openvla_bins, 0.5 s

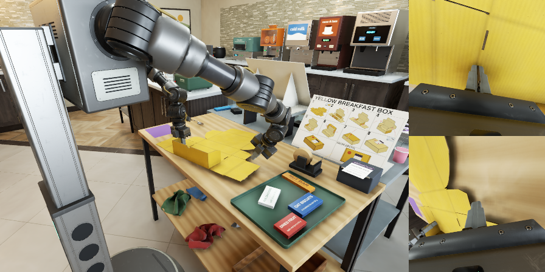R 238 100 1077, -29 59 76, 62 72 -31, 0. L -115 61 1222, 11 90 42, 72 22 -66, 2. Base. Camera 1349, -2 -91 -41

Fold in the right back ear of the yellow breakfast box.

123 134 137 128 128 128 0 127 127 128 118 132 118 1 128 128 128
